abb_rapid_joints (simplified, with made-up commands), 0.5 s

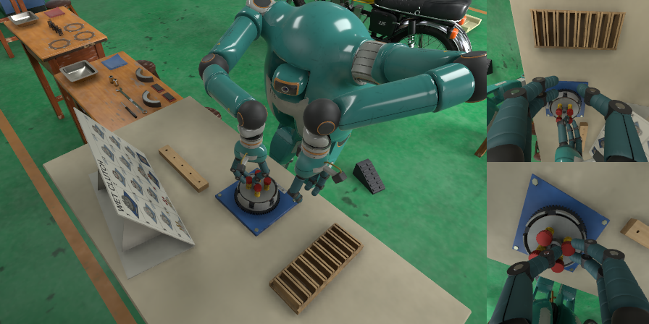R joints 97 2 -58 64 72 -101 135, 440 159 104, 0 -1 -100, 52 -85 1, 10, tips 0 -16 144, 12 13 145, -12 9 146. L joints 137 89 -123 110 -68 77 36, 427 347 205, -1 1 -100, 100 -1 -1, 27, tips 0 23 145, 12 -22 146, -12 -22 146. Torso joints 460. Base. Camera 882 630 848, -46 -52 -72, -76 65 1
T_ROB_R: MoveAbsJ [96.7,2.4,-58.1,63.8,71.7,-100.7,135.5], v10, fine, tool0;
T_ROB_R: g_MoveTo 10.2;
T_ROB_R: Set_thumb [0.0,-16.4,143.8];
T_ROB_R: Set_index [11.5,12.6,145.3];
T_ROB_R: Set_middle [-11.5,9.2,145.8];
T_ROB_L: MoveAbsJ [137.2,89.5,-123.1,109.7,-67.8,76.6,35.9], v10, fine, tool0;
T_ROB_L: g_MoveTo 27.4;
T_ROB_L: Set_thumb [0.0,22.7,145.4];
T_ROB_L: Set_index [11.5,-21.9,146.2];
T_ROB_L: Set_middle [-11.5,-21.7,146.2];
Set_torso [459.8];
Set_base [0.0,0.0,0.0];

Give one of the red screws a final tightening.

T_ROB_R: MoveAbsJ [97.0,2.5,-58.5,63.8,72.1,-100.4,129.0], v10, fine, tool0;
T_ROB_R: g_MoveTo 13.8;
T_ROB_R: Set_thumb [0.0,-18.4,143.8];
T_ROB_R: Set_index [11.5,14.6,145.3];
T_ROB_R: Set_middle [-11.5,11.2,145.8];
T_ROB_L: g_MoveTo 27.6;
T_ROB_L: Set_thumb [0.0,23.6,145.0];
T_ROB_L: Set_index [11.5,-22.5,146.2];
T_ROB_L: Set_middle [-11.5,-21.3,146.1];
Set_base [0.1,0.0,0.0];
